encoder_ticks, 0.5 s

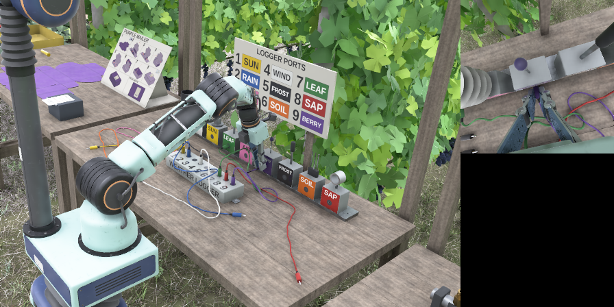R joints 0 62 37 64 -51 51 46, 727 194 55, 32 -1 -95, -2 -100 0, 11. Torso joints 367. Base. Camera -454 -942 922, 60 66 -45, 75 -65 5
2052,2758,2471,2773,1463,2624,2571,11,367,0,0,2048

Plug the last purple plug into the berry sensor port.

2044,2772,2462,2739,1453,2611,2563,0,367,0,0,2048
